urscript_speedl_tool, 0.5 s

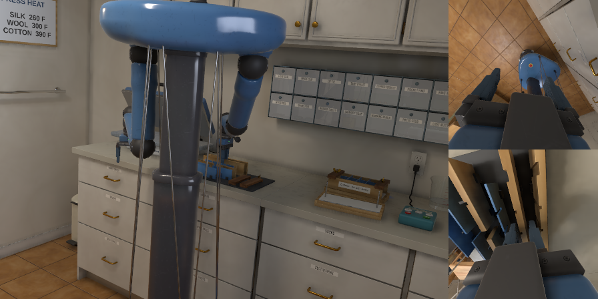R 40 523 2167, 0 100 0, 54 0 84, 26. L -410 499 1912, 0 100 0, 99 0 11, 94. Base. Camera 591, 2 21 98, 100 -9 0

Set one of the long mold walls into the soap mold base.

speedl(in_tool([0.000, 0.000, 0.010, 0.00, 0.00, 0.00]), a=5) # right
rq_move(186) # right
speedl(in_tool([0.000, 0.000, 0.000, 0.00, 0.00, 0.00]), a=5) # left
rq_move(0) # left
set_base([0.000, 0.000, 0.000])
